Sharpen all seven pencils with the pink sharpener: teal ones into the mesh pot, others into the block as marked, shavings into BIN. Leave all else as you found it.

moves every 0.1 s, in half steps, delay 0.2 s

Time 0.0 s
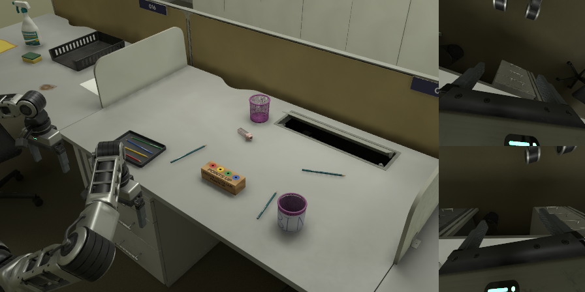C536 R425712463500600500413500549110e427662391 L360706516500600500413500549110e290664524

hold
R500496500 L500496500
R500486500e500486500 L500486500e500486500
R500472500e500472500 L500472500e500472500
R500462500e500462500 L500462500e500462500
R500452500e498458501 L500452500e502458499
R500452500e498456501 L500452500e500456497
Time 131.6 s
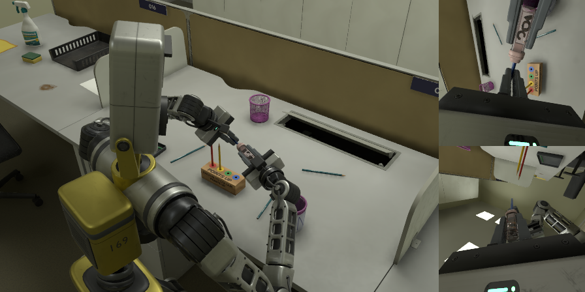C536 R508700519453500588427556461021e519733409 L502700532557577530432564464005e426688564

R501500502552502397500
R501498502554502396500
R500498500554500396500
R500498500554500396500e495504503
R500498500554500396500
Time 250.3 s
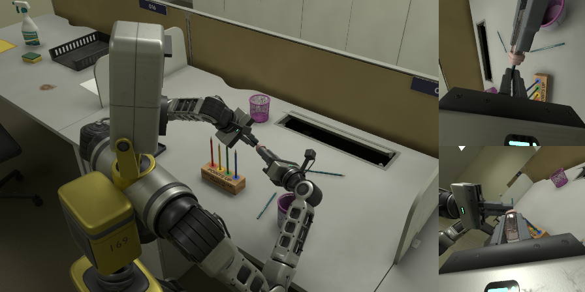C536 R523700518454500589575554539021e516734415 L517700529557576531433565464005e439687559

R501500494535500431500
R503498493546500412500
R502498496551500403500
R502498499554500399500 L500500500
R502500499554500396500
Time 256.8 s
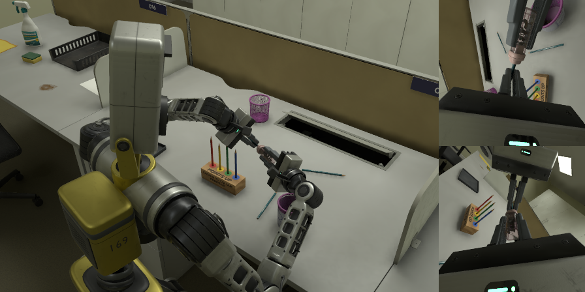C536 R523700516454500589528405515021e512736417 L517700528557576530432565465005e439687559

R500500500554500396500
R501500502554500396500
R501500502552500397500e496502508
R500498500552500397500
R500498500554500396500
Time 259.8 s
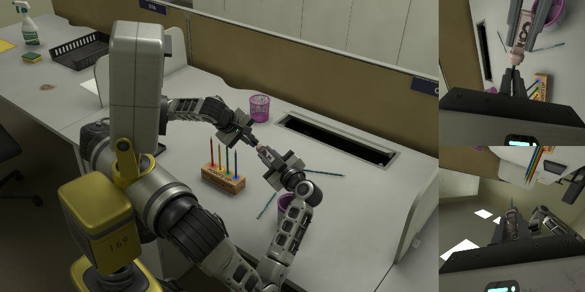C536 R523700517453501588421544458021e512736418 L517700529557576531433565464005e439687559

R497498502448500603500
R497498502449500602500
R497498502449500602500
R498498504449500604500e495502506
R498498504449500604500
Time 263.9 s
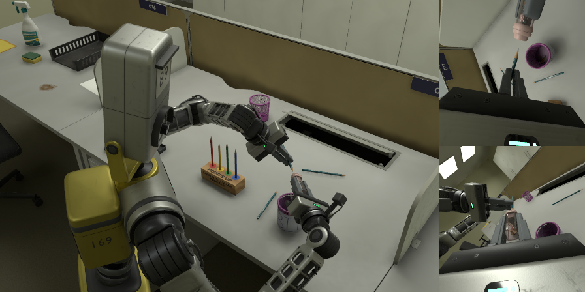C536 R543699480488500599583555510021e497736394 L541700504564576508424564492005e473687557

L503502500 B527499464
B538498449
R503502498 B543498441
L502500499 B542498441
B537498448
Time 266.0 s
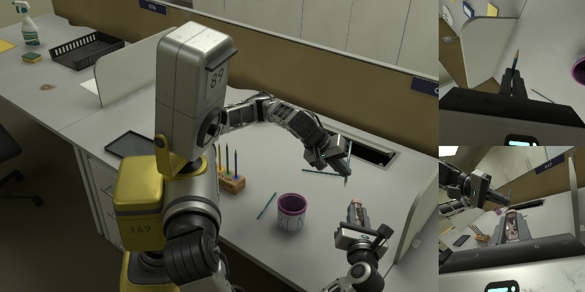C536 R576700454516501599597515484021e508736383 L579701493564577502429557542005e523683556

R497504500483498402500 L484502626569534518500
R499506498481498403500 L482502628567534522500
R496506498481498403500 L482502628566532527500
R496506498483498402500 L482502628566532532500
R499506498483496402500 L482502628564532536500
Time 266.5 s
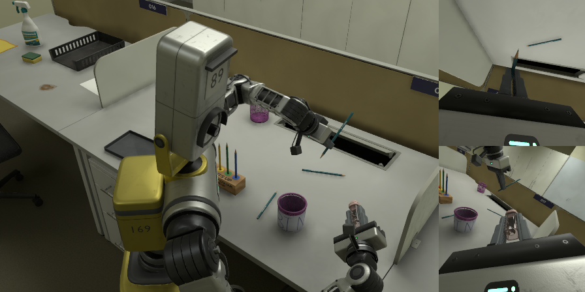C536 R576702454516502599570430490021e507736382 L574702529558575532448505585005e504675571

R497506500483496402500e498502504 L481500626560530541500
R497506500483496402500 L481500626558528545500
R497504500483496402500 L481500626556526549500
R496506498483496402500 L480502624552524554500
R496506498483496402500 L480500624550522558500
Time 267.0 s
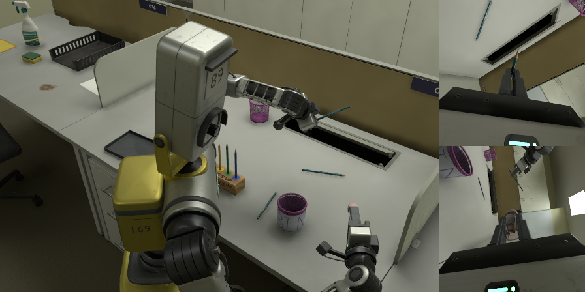C536 R575703454515503599484401506021e506737381 L568702564545567559484441579005e488672577

R497506500484496404500 L480500624548520562500
R497506500484496404500 L479500623543520565500
R499506498483496402500 L479500623538518568500
R497504500483496402500 L479500623536514572500
R497504500482496405500 L480500621533512575500
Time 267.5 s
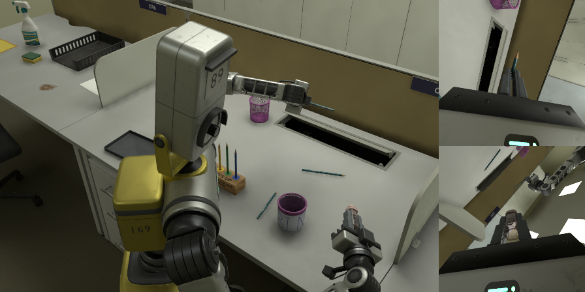C536 R574705453515504599412455515021e505737380 L562703599524555580540419543005e481672578

R497506500486496417500e495502503 L479500620527510576500e520498498
R499504498487496433500 L479500620521510578500
R499502498493498459500 L482498613517506576500
R500502500497498482500 L485500601512504572500
R500502500498500494500 L490500573508502553500
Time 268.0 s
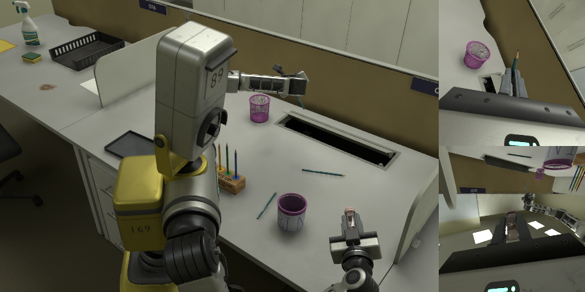C536 R573706453515506599408536512021e505737380 L555702634499540592590460518005e484672578

L495498542505502531500
L502500516502502513500
L502500503
hold
hold
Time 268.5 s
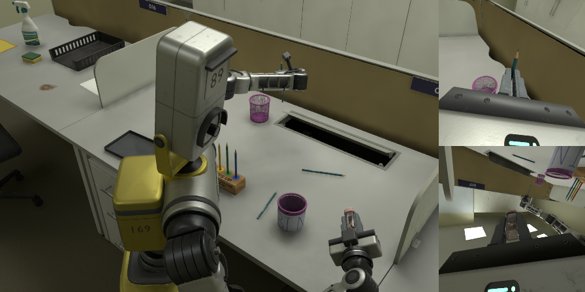C536 R573706453515506599411545511021e504737379 L552702651485530594599500516005e493674576

hold
hold
hold
L499500498
hold
hold
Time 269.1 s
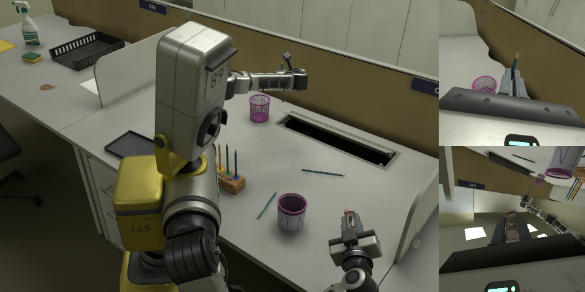C536 R573706453515506599411544511021e504737379 L552702651485530594599500515005e493674576

hold
L489502508498500501500
L474502518497500500500
L451504532496500498500
L433506544494500499500
L428506551494500499500
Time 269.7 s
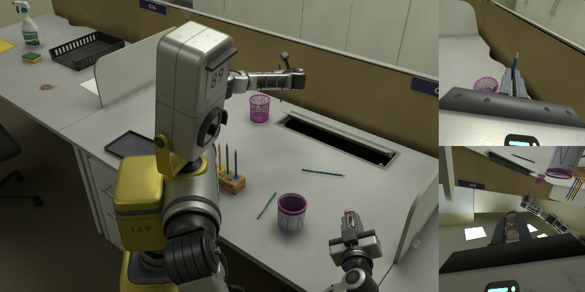C536 R573706453515506599411544511021e504737379 L549702653485531594599500515005e491673576

L433506547494500499500
L450516533
L469530519497500500500
L489548508
L497564502
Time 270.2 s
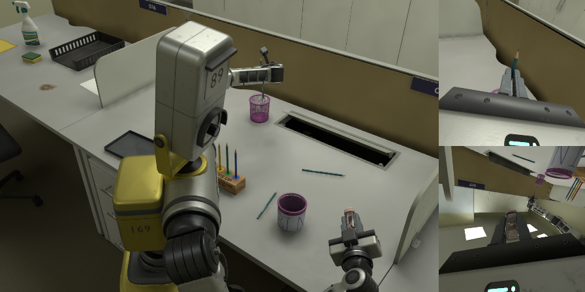C536 R573706453515506599411544511021e504737379 L532705664486535592599500515005e478672579

L500574500
L500574500
L500568500
L500556497
L500538497
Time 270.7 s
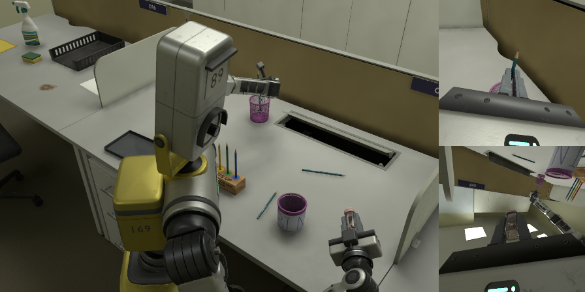C536 R573706453515506599411544511021e504737379 L530722665486536592599500515005e482676578

L500522500
L500512500
L502510499
hold
R501500502 L502506499498500501513
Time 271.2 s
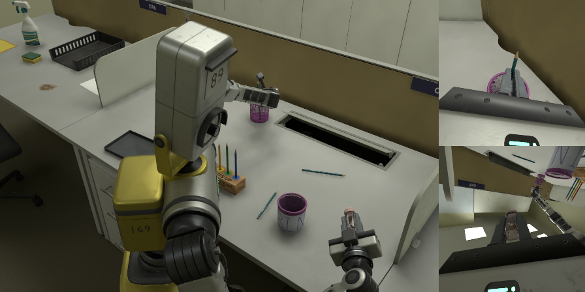C536 R573706453515506599411544511021e504737379 L530732665486536592599500516005e486679577

hold
hold
L500500500
hold
hold
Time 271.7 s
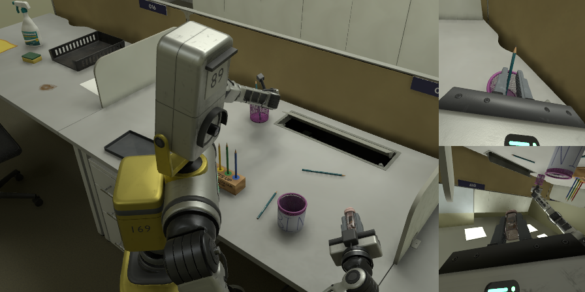C536 R573706453515506599411544511021e505737379 L530733665485536592599500516018e487680577

hold
hold
hold
L498498501
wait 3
R497504500500500486500 L502492489
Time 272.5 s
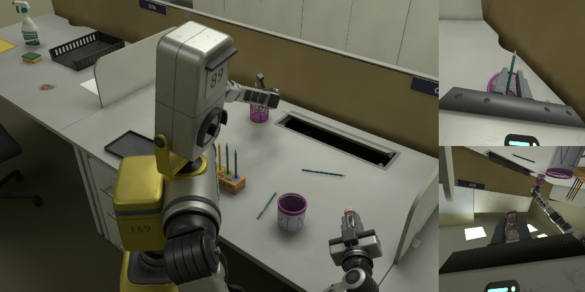C536 R573706453515506599411544511021e505737379 L530733665485536592599500516018e486680577

R493508500497498468500 L504484478
R488514501493498444500 L505474462
R485520503491498421500 L508470448499502498500
R481522504490498409500 L512482438492506499500
R482522503488498406500 L518500429483508497500
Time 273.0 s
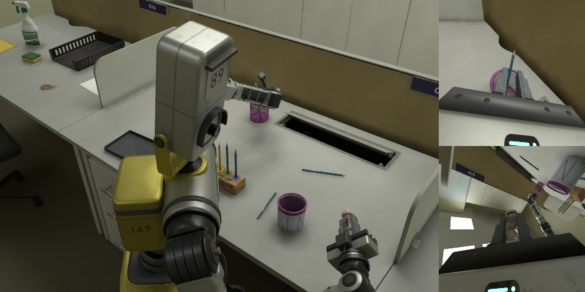C536 R572709453516504599430571508021e502738379 L531728659486537592599500515018e483677578

R484520502489500415500 L523516408473512497500
R486518500491498431500 L527526388466516497522
R491510501493498456500 L525530380463516496500
R496506501498500480500 L523530376463518499500
L517528375464518501500
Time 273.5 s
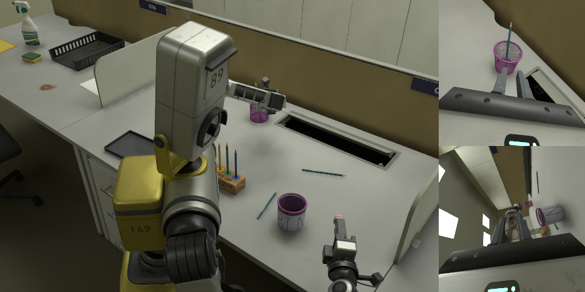C536 R567714454516501599498600500021e494741380 L537731634497556583600499504036e473672579

L514528373464518501500
R502500499500500500500 L509528374463518504500
L505526372465518505500
R500500500 L500524371466520507500
L495524371466520507500
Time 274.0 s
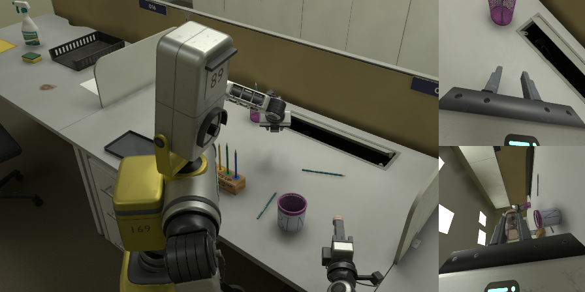C536 R567715454516500599504600500021e494741380 L541738599509580559599498487040e469670579

L492524371465520510500
L487522370466520511500
L481520372468522510500
L477520374469522512500
L473520375469522515500
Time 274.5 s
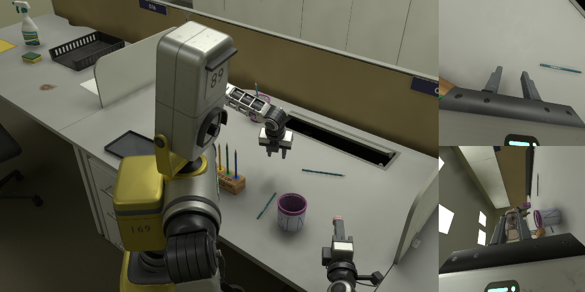C536 R567715454516500599504600500021e494741380 L539743563510595530595499469040e471671579

Re502500499 L469518380472522515500e535506497
Re500502507 L470514401478520513500
L475508422481516511500
L485506457487510506500
L494502485
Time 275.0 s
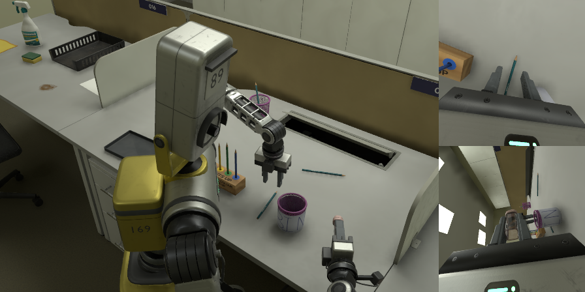C536 R567715454516500599504600500021e494741381 L532748532502600504587500450040e480673578

L499502496
hold
hold
hold
hold
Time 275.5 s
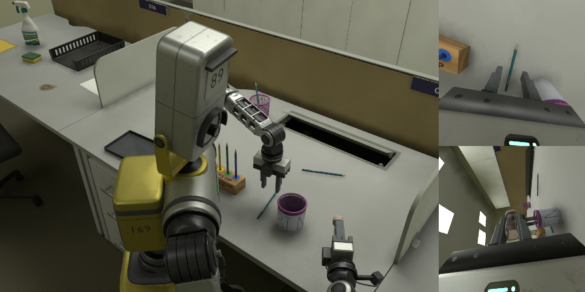C536 R567715454516500599503600500021e493741381 L531748529500600500585500448040e482674578

L499508498500500500476
L499518496
L499534496
L500546500
L500550500
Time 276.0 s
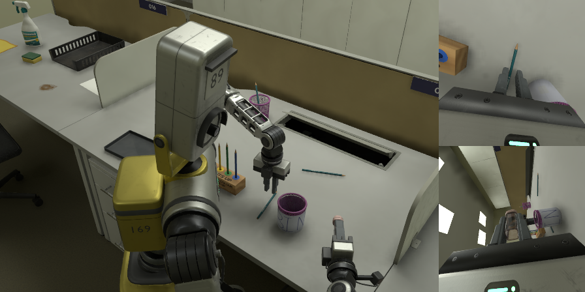C536 R567715454516500599503600500021e493741381 L531751528500600500585500448016e482675578

L500544500500498500500
L500528500
L500514500
hold
hold
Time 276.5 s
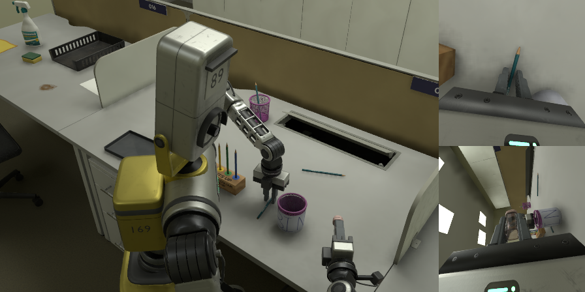C536 R567714454516500599503600500021e493741381 L531762528500600500586500449016e486678577

L500504500500500500483
hold
hold
hold
hold
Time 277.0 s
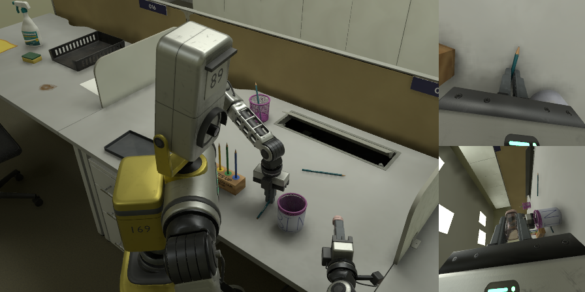C536 R567715454516500599504600500021e493741381 L531762528500600500586500449006e486678577

hold
L501492502
L501476502
L502454499
L502438496500496500500
L507428493502484499500
L511420488500470497500
L518404480501456494500
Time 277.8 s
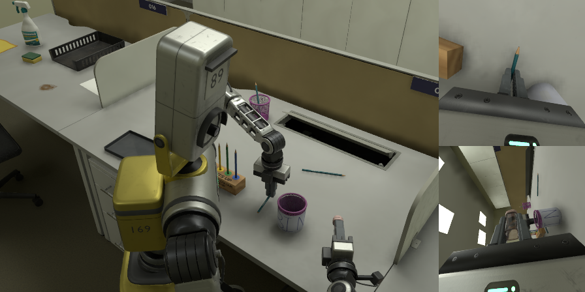C536 R567714454516500599503600500021e493741381 L531753528500600500586500450006e484676578

L523392474501444494500
L527388469500436493500
Re498500501 L529388468497432492500e548474488
L532388465496424491500e555466484
L535390463493418490500
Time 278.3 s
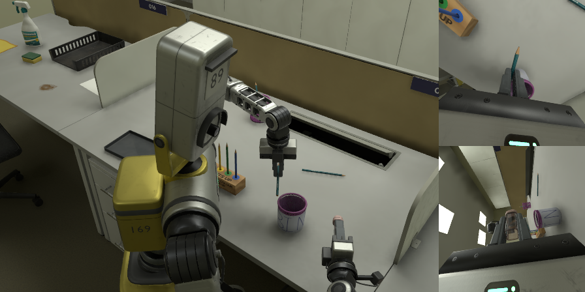C536 R567715454516500599504600500021e493741381 L536725522506600502600495492006e488672577

L537398459490410490500
L541410457489406488500
L541426454486404488500
L539442455482402488500e546462468
L538462456479404488500
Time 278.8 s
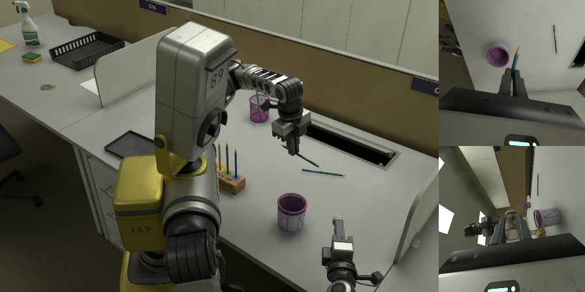C536 R567714454516500599504600500021e493742381 L546696512514599503573488567006e504662571

L539480455479404488500
L539500455475404488500
L539516455473406490500
L539532458471406491500e527504479
L538548456470406492500e525508480
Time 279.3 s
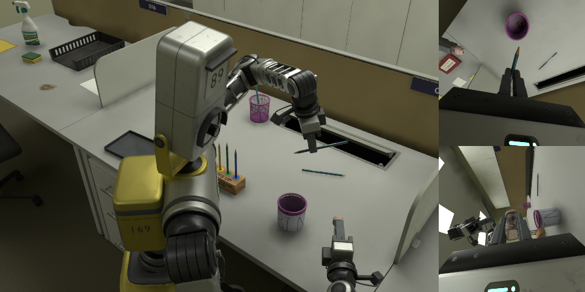C536 R567715454516500599503600500021e493741381 L557688499523597501489501599006e516655562

L538568456465406493500
L536584457464410494500
L531586461468420496500
L525578466473434497500
L513552466482458498500
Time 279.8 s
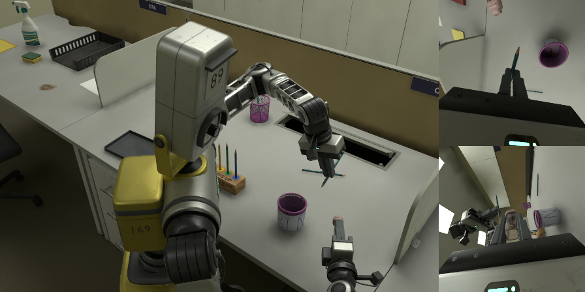C536 R567715454516500599503600500021e493742381 L568703487531595496418528550006e524660556

L503526469492480499500
L499508474
L496502481
hold
hold
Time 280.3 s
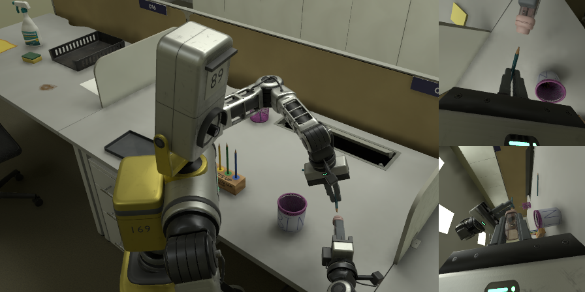C536 R567714454516500599504600500021e493742381 L571715478534594495407534515006e530667550

hold
hold
hold
R500500500498500490500 L500500493
R500500500497500478500 L498498487
R500500500497500482500 L497498478
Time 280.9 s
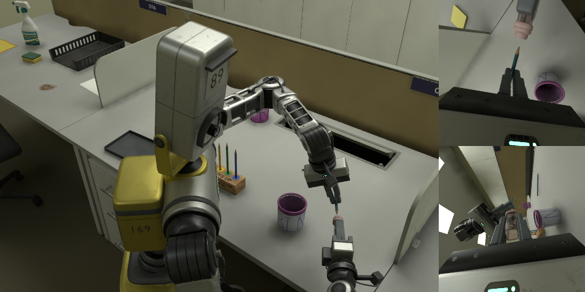C536 R567715454516500599504600499021e493742381 L571715477534594495407534515006e530667549

L497498471e516494477
R500500500499500498500 L494500467e516492477
L495500469e516496474
L497500475e512498479
R500500500 L496500481
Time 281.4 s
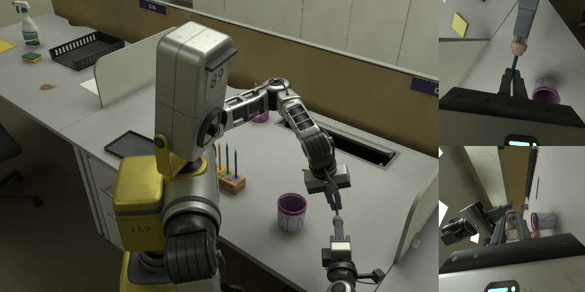C536 R567715454516500599515599497021e493742381 L570715470534594495407534515006e534666544

L496500488498500501500
R500498500500500503500 L499498491
R501500504503500522500 L498500494
R501500504509500547500
R501502504514500578500
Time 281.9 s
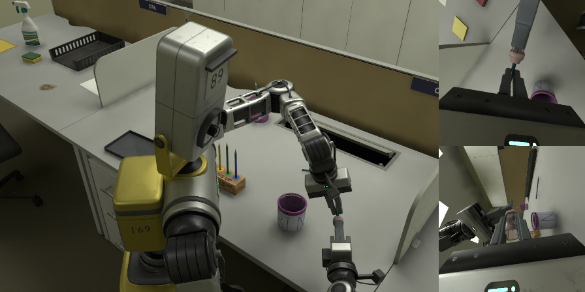C536 R567714453516500599512599498021e494742381 L569715467534594495407534515006e536666540

R501500504518500602500
R501500504519500611500
R499500506519500611500
R499500506519500611500
R499500506519500614500e498500504
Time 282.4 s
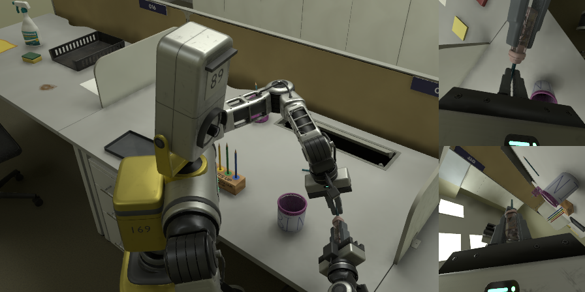C536 R567715453516500599434574511021e494741380 L569715467534594495407534515006e536666540

R501500504519500614500
R501500504519500611500
R501500504519500611500
R501500504521500613500
R499500506521500613500
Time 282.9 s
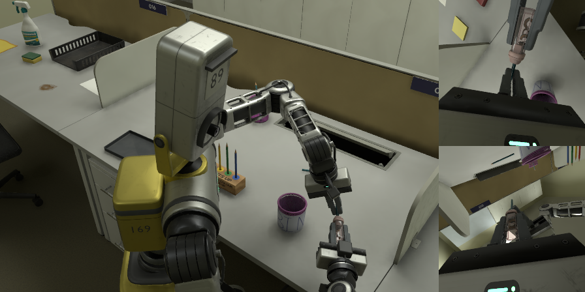C536 R567715453516500599404476516021e494741380 L569715467534594495407534515005e536666540

R498500504521500613500
R500500503521500613500e500500503
R501500504521500613500
R501500504519500614500
R501498504519500611500
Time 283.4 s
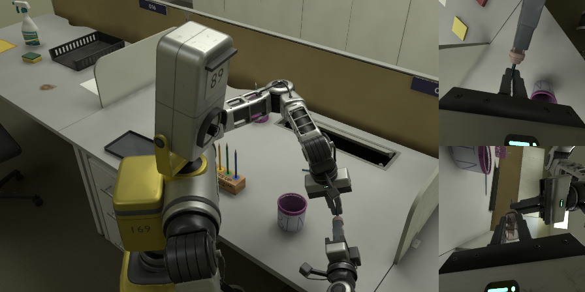C536 R567714453516500599475403504021e494741378 L569715467534594495407534515005e536666540

R501498504519500611500
R501500504521500613500
R501500504521500613500
R501500504521500613500e501500502
R501500504521500613500
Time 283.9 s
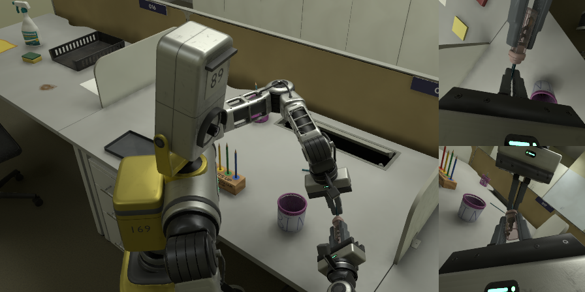C536 R567714453516500599572432488021e494740377 L569715467534594495407534515005e536666540

R501500504521500613500
R501500504519500611500
R501500504518500609500
R501500504516500589500
R500500503511500561500
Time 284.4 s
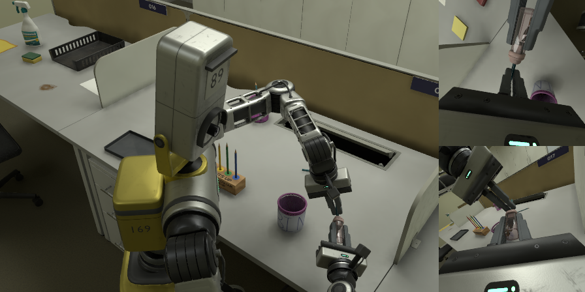C536 R567714453516500599594532485021e495740375 L569715467534594495407534515005e536666540

R500500500501500512500
R499498496494500463500e497504507
R499500496486500424500
R499500496484500401500
R499500496483500392500
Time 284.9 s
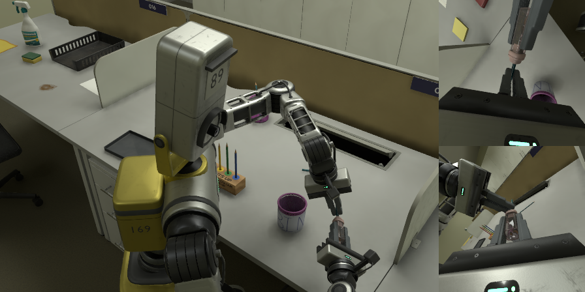C536 R567714453516500599588544486021e495740374 L569715466534594494407534515005e536666540

R499500498481500389500
R498500501481500389500
R498500501481500389500
R500500500481500389500
R500500500481500389500
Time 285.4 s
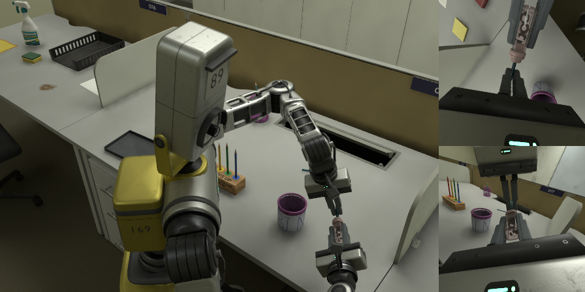C536 R566714452516500599582444487021e494740376 L569715466534594494407534515005e536666540

R500502500481500389500
R500502500482500391500
R500500500482500391500e496502512
R500500500479500390500
R500500500479502390500
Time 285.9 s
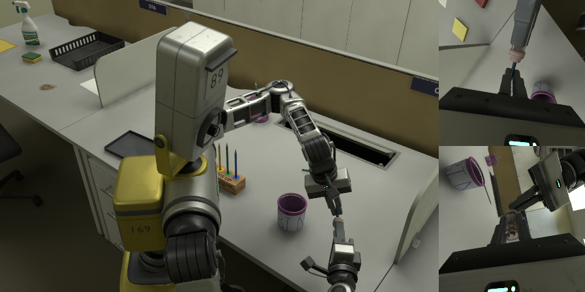C536 R566714452516499599491400501021e493741377 L569715466534594494407534515005e536666540

R502500499481500389500
R502500499481500389500
R500500500481500389500
R500502500481500389500
R500500500481500389500
